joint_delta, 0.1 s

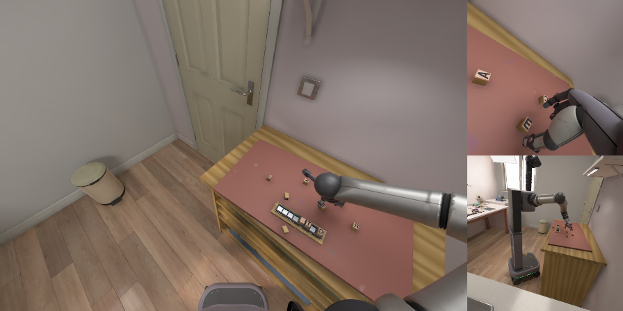R joints 136 66 18 122 58 80 -48, 407 -353 923, 0 0 -100, 25 -97 0, 39, tips 13 4 105, 13 74 105, 5 36 62, -8 34 56. Torso joints 817. Base. Head 0 48. Camera 129 -3 1488, 67 0 -74, 0 -100 0

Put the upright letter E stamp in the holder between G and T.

R499500500501497499501499t500500500i500500500m500500500r500500500 B500500500
